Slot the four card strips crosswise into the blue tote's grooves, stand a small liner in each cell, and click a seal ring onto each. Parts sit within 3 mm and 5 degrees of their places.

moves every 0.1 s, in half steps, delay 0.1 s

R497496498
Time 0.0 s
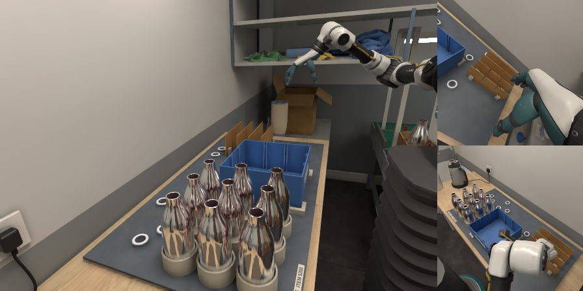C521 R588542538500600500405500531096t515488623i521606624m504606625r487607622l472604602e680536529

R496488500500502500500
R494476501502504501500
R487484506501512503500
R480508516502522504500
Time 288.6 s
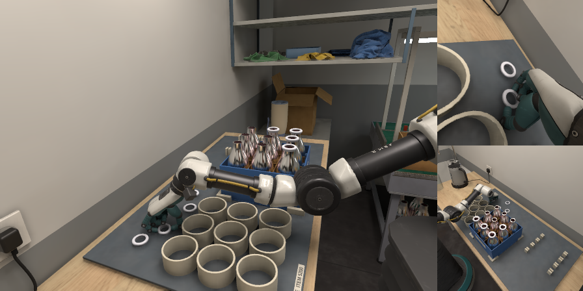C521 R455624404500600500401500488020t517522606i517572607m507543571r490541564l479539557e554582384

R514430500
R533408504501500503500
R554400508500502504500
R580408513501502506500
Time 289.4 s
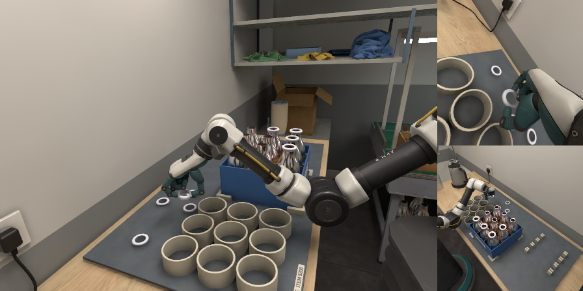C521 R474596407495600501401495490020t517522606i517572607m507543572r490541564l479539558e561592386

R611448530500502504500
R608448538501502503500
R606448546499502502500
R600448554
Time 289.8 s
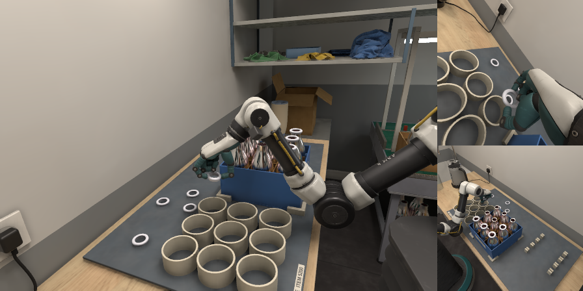C521 R495586414491600501401491492020t517522606i517572607m507543572r490541564l479539558e570600396

R595448560
R581450563
R568454565
R555456570499500497500
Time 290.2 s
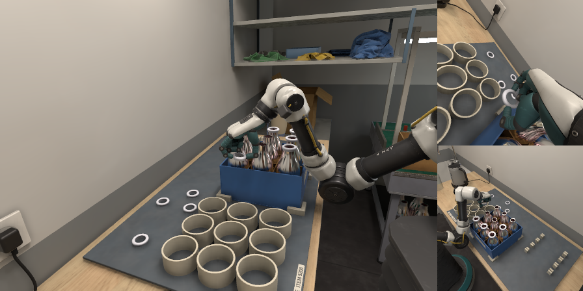C521 R513577425490599501401490493020t517522606i517572607m507543572r490541564l479539558e585597423

R543454585499498494500
R529452599499496494500
R513454610497496493500
R499460613500496493500
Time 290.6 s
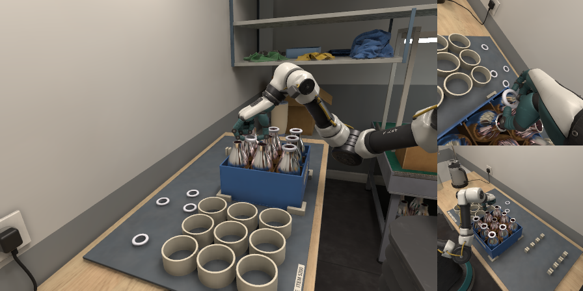C521 R522569442493600501401493491020t517522606i517572607m507543572r490541564l479539558e605579448

R489468614501496491500
R488484597501496491500
R491502570
R497514538502498497500
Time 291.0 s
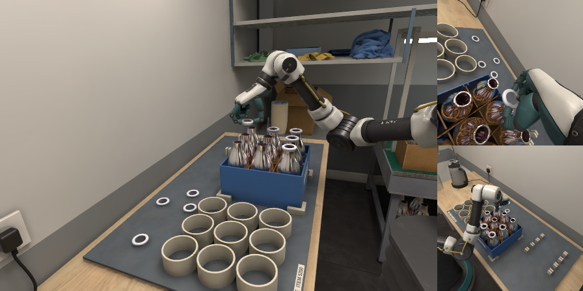C521 R521563464499600499401498489020t517522606i517572607m507543572r490541564l479539558e599571450

R502508515
hold
hold
hold
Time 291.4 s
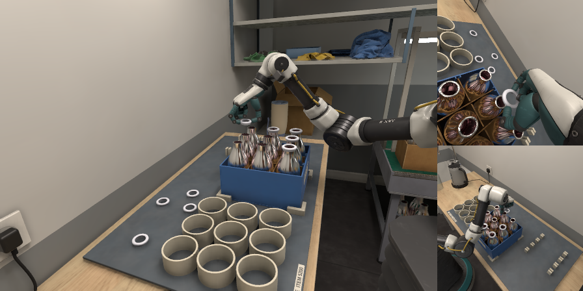C521 R521566469500600500401500488020t517522606i517572607m507543572r490541564l479539558e598570449

hold
hold
R499512497
R499528497
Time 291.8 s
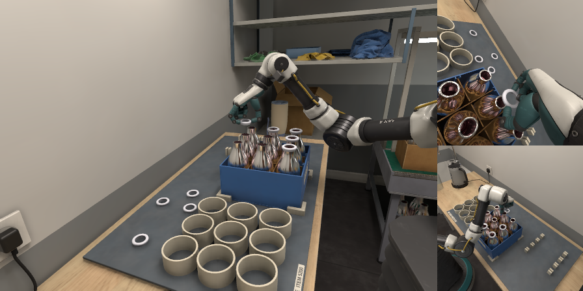C521 R520566469500600500401500488020t517522606i517572607m507543572r490541564l479539558e597570449

R499542497
R501542498
R501534498
R501524498
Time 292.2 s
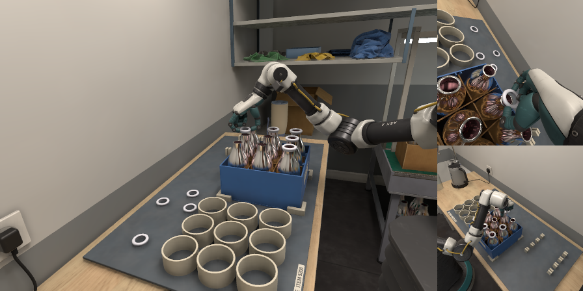C521 R520574469500600500401500488020t517522606i517572607m507543572r490541564l479539558e601573450

hold
R500502496
hold
hold
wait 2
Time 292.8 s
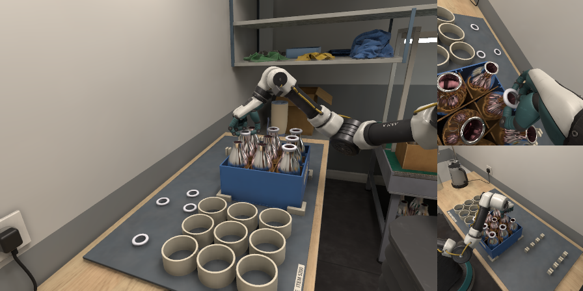C521 R520577469500600500401500488020t517522606i517572607m507543572r490541564l479539558e603574450

Rt500499500i500501501m500500501
Rt499497500i500503500m500500502r500500501l500500501
Rt498496500i499505500r500500502
Rt499496500l500500501
Rl500500501
hold
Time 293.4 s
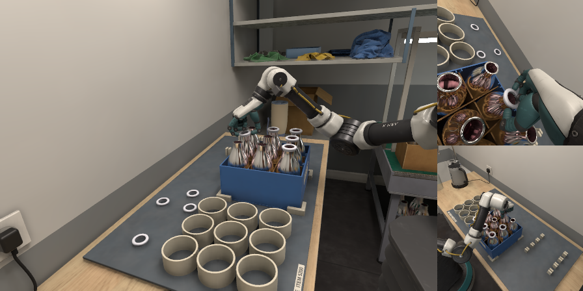C521 R520577469500600500401500488026t515518606i516576607m507543574r490540566l479539559e603574450

hold
hold
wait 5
R502484497t500499500i500502500
R502472497
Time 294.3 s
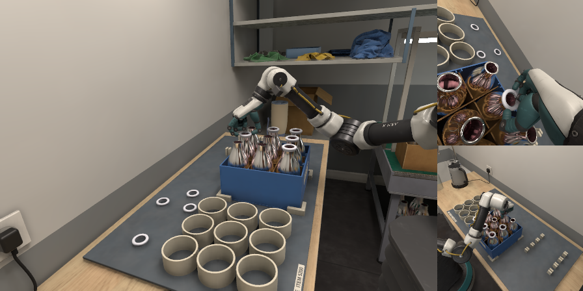C521 R520577469500600500401500488028t516517607i516577607m507543574r490541566l478539560e603574450

R502474497
Rt500499500
hold
R501496498
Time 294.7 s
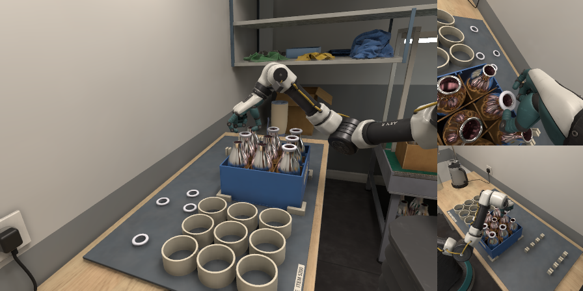C521 R520573469500600500401500488030t516516607i516579607m507543574r490541566l478539560e602573450

hold
Rt501512500i501488501
R502498497
Rt501507500i500495500
Rt500500499i500500499m500500499r500500499l500500499
R501496498t500496500i500498500m499500500r500499500l501500500
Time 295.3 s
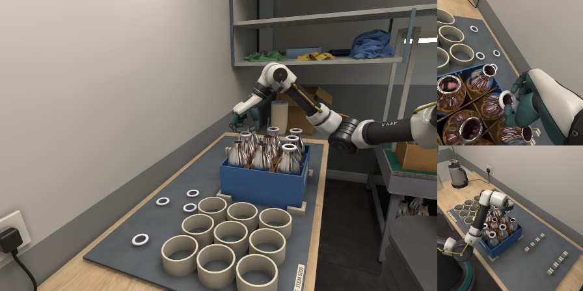C521 R520573469500600500401500488014t517526607i517568608m507543574r490541566l478539560e602573450

Rt500499500
Rt501503500m500500501
R502498497t500503499i500498499
Rt500503500i500499500r500501500
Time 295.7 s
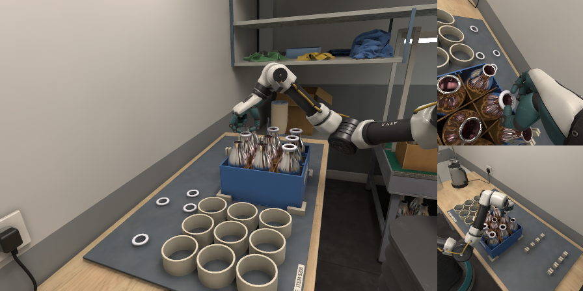C521 R520574469500600500401500488015t517525607i517567608m506543574r490540566l479539560e602573450

R502498497t500501499i500497499m500500499r500501499
R501502498t500501500i500499500m500501500r500501500
R501510498i500501500
R501518498i500501500m500500501
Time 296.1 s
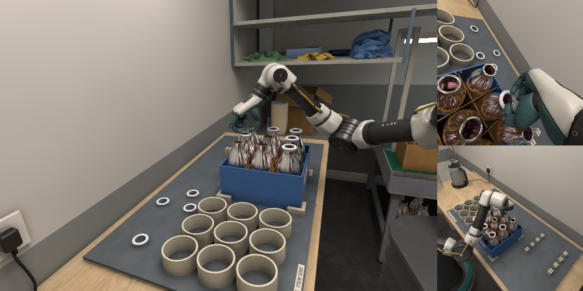C521 R520574469500600500401500488011t517528606i518565608m506543574r490541566l479539560e602574450

R501524498
R498532499t501500501
R497538501t501499502i500501502
R496540502t501500501i500500501m500500499
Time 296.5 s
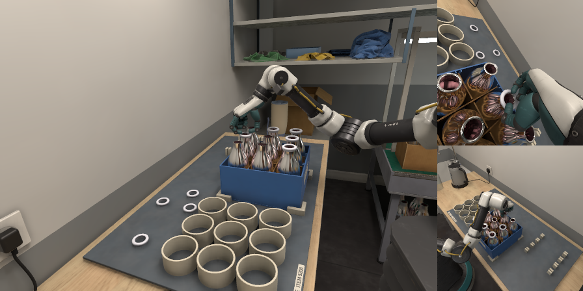C521 R520575469499600501401499488011t517529605i518566606m506543575r490541566l479539560e603574450

Rt501502501i500497501m500500497r500500498l500500498
R493502503500500500500t501504500i500494500r500500497
Rm500500497l501500497
Rt501503501m500500497r500500497
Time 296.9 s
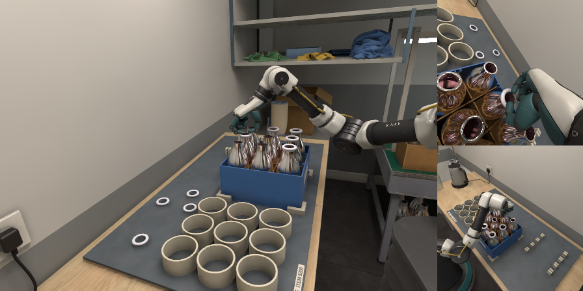C521 R520575470498600501401498488008t517531603i518565605m506543572r490541564l479539558e604574450

Ri500498501m500500497r500500497l501500497
Ri500498501m500500497r500500497
Rm500500497r500500497l500500498
R502500497t500499501i500501501m500500497r500500497l500500498
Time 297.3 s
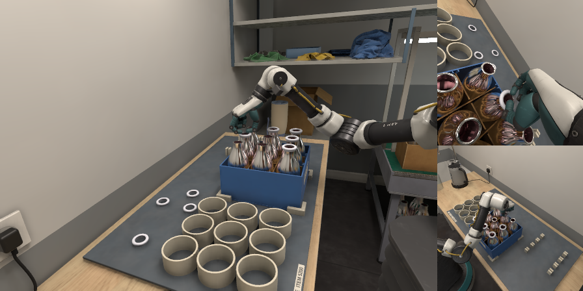C521 R519575470498600501401498488003t518534604i518560605m506543568r490540561l480539555e604574450

Rt500498501i499503502m500500497l500500498
R502496497499500497500t500497501m500501498r499501499l500501499
R502490494t500496501i499504502m500501500r499502500
R503484492498500496500m500500502r500501501l500501501
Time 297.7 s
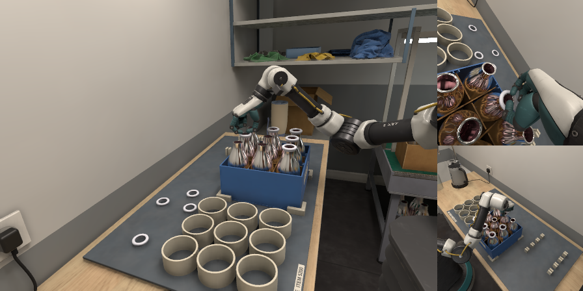C521 R519575470498600501401498488004t518533604i518561605m506544565r490540558l479540553e604574450

R504478490t500496501i500504501m500500506r500499505l500499505
R504480490499500497500t500497501i500502501m500500506l500499504
R503486495m500500506
Rm500500504r500500502l500500502
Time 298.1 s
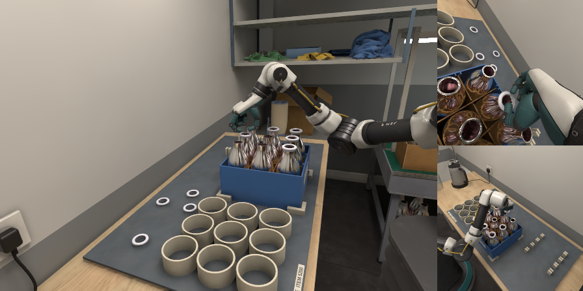C521 R520572469500600500401500488011t518529606i518566607m506544570r490540562l478539557e601573449

R501496498r500500502
Rr500500502
R502494497t499495500i499505500r500500502l501500501
R498476499t498486503i498514502l501500501
R495454504498502499500t498487502
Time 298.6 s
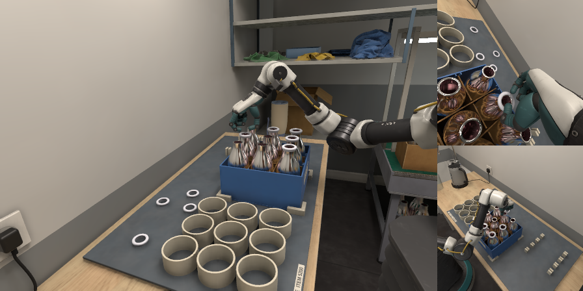C521 R520572469500600500401500488014t518527606i518567608m506544574r490540565l478539559e600573449

R478430519497512498500i499508501
R461416535492524497500
R444420547489532498500
R436438549489538498500
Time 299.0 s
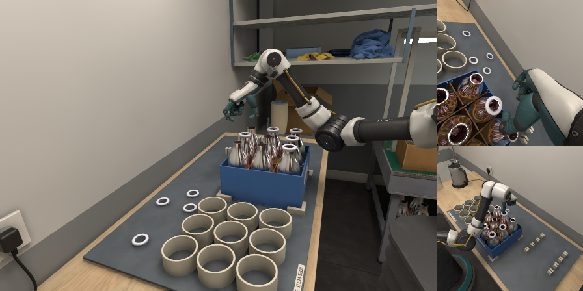C521 R516561473501600497400501496033t516514608i516579610m506544574r490540566l479539559e586567445

R433462535492540497500
R429476519494542498500
R426494498498542499500
R424506482501542498500
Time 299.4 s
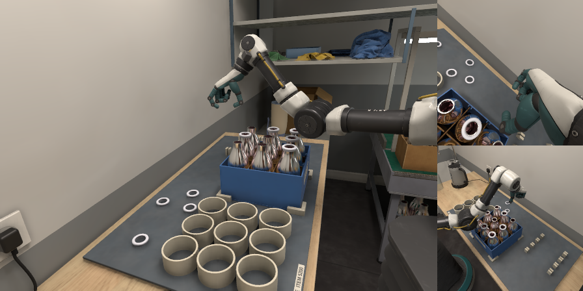C521 R503552480501599489402503521033t516514608i516580610m506544574r490540566l479539559e568552436

R422518467501544498500
R421526457501544498500
R427536451503544499500
R435544449503542499500
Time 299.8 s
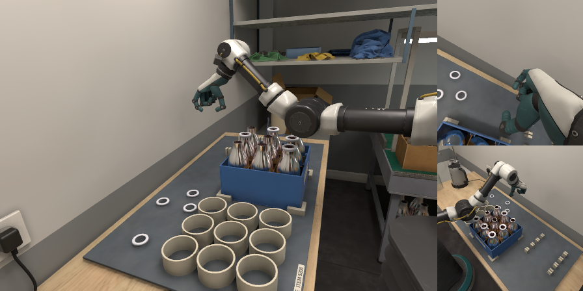C521 R487556475499599488412505548033t516514608i516580610m506544574r490540566l479539559e558549425

R445554448503542499500
R453562447502542501500
R466572445501542503500
R477584443501542506500
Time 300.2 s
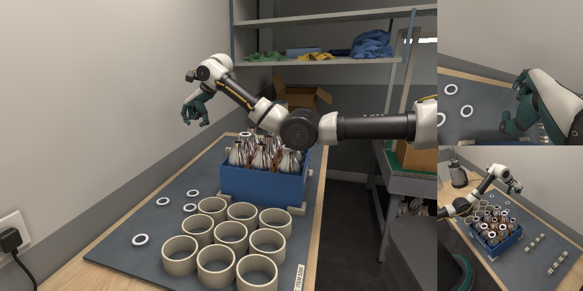C521 R475566466496599490429505570033t516514608i516580610m506544574r490540566l479539559e553555414

R488594448500540507500
R493604451500536507500
R497610460501528506500
R500614467502522504500
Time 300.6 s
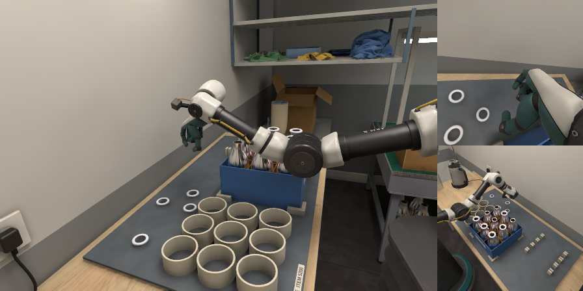C521 R472584456490599492450502587033t516514608i516580610m506544574r490540566l479539559e553570404

R501614477501516503500
R501612484501512503500
R502592489
R503568492
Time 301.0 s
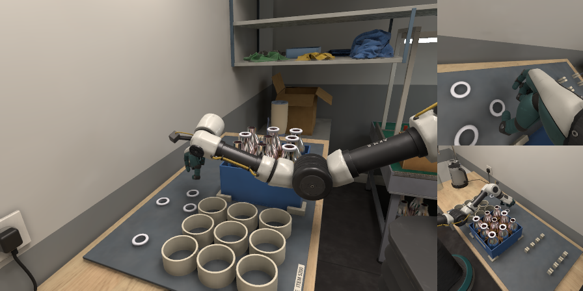C521 R471607452487599494461500592033t516514608i516580610m506544574r490540566l479539559e557582399

R500534496
hold
R501498498500500500500
hold
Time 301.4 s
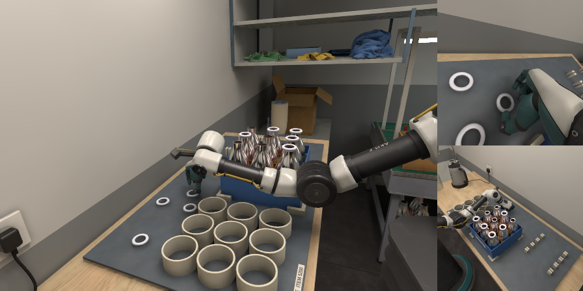C521 R471617451486599494462500593033t516514608i516580610m506544574r490540566l479539559e559586398

hold
R502512497
R503528495
R503538495500502500500
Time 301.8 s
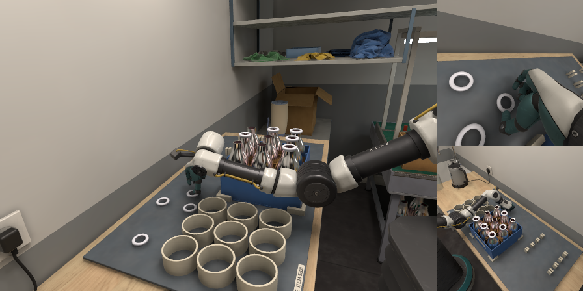C521 R471618451487599494462500593033t516514608i516580610m506544574r490540566l479539559e559586398

R502530497
R501516498
hold
hold
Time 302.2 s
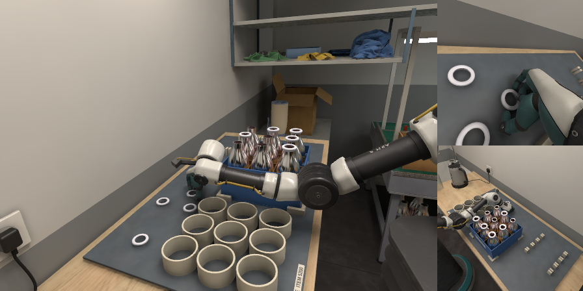C521 R471623451486599494463500593033t516514608i516579609m506544574r490540566l479539559e560587397

Rt501505499i501495499
Ri501495498
Rt501505499
Rr500500499
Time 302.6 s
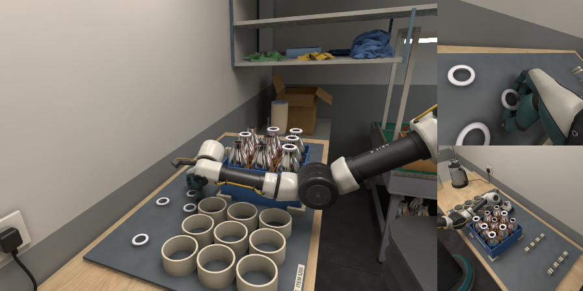C521 R471624451486599494463500593027t516518607i517575608m506544574r490540566l479539559e560587397

R504498498t500503499i500498499m500500498r500500497l500500498
Rm500500497
Rm500500497r500500497l500500497
Ri500499500m500500497
Rt500501500r500501498l500501498
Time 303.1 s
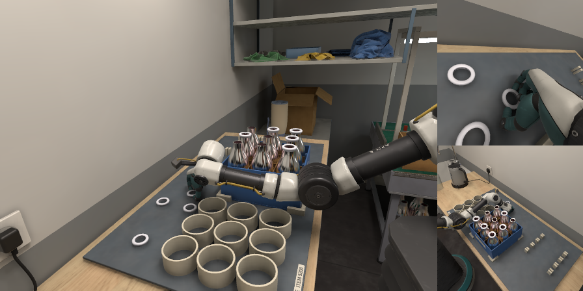C521 R471624451487599494463501593023t516521606i517573607m506544571r490540563l479539557e560587397

Ri500499500m500500498
Rt500502500i500498500
hold
Rm500500501l501500501
Rr500500501
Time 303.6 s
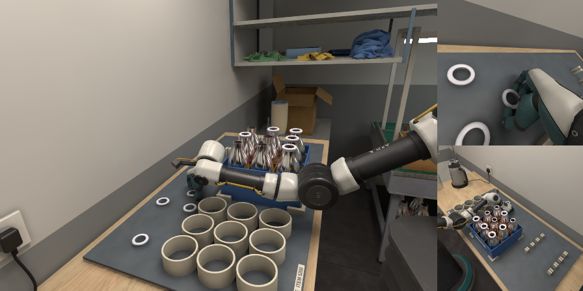C521 R471624451487599494463500593021t516522606i517572607m506544569r490541561l479540555e560587397

R501492498m500500502l500499501
R501484498r500500501l500499501
R501464498m500500502r500500501
R501440498r500500501l500500501
R502414501500498500500r500500501
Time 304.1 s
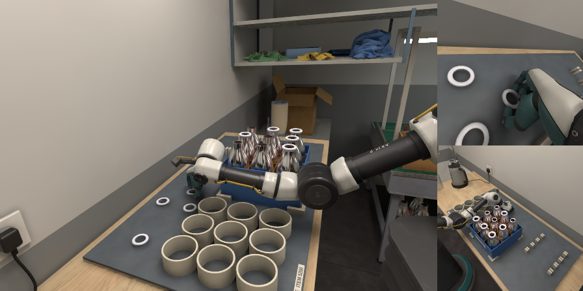C521 R471622451487599494463501593020t516522606i517572607m506544571r490541563l479539557e560587397

R502392504500496500500
R504378509500492500500
R503374514500490500500
R503378521500486500500r500500501l501500501
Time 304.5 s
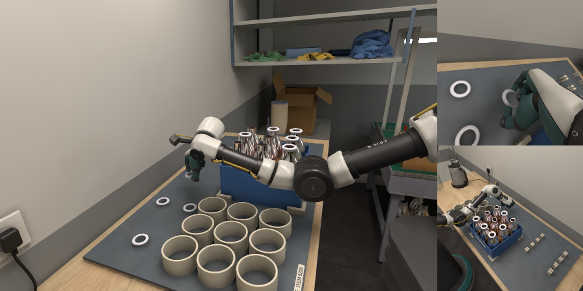C521 R471603452486599494461500592020t516523606i517572607m506544571r490541563l478540557e557581399

R503378528500484500500
R505382537500480500500
R507382545498474499500
R514388552498470499500m500499501
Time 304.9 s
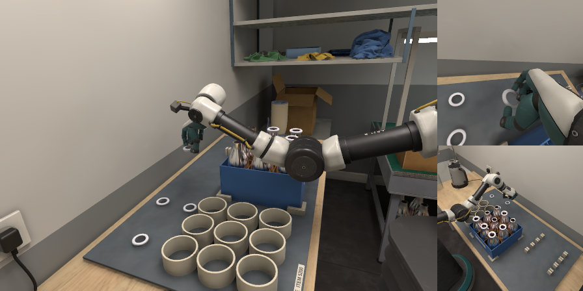C521 R471580458487599492451500587020t516523606i517572607m506544571r490541564l479540558e553569405

R526392557499466502500
R543404558499462502500
R562414559499458502500
R579430555499458502500
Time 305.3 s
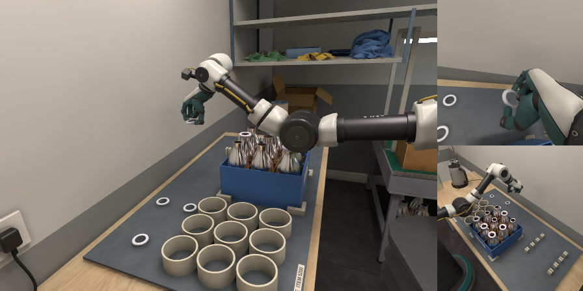C521 R476560468490599488433502574020t516523606i517572607m506543572r490541564l479540558e553553415

R594446550500458504500
R602462541498458503500
R608476528499458502500
R599490504499460502500
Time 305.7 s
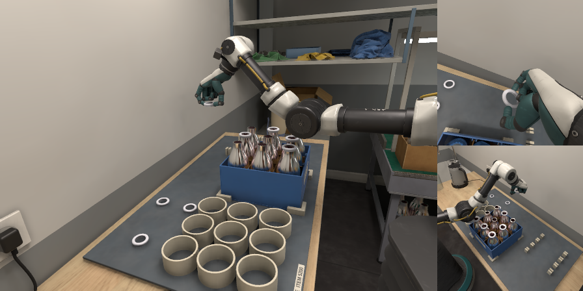C521 R492550479492599485415501552020t516523606i517572607m506543572r490541564l479540558e562551429

R587506472499462502500
R562520435500466500500
R538534406501472498500
R520546390501478498500
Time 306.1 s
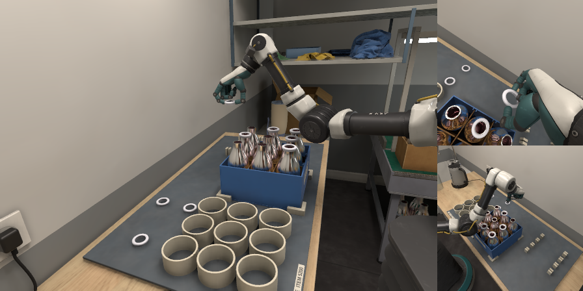C521 R509550476494599484404499529020t516523606i517572607m506543572r490541564l479540558e576560441

R510554388501482498500
R505556406499486497500t501500500
R503552436498490499500
R501538465
